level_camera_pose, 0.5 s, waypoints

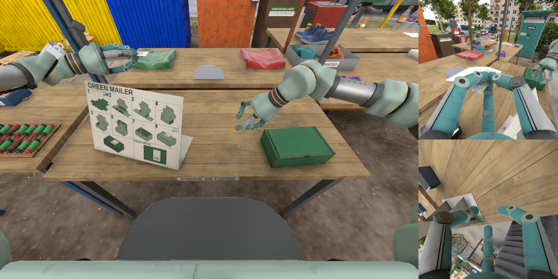R 125 404 417, -50 84 19, 31 38 -87, 42, tips 0 -29 146, 25 15 147, -25 14 147. L -263 214 561, 85 3 52, 45 -55 -70, 0, tips 0 8 146, 6 -3 146, -7 -4 147. Base. Head 0 50. Camera 1378, 0 77 64, 100 0 0
R531601354450584519531538413042t500500500i500500500m500500500 L434554390585503552545445430000t500500500i500500500m500500500 B500500500 E500500

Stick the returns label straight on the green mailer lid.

Lt500491495i489505493m513508492 B459347562
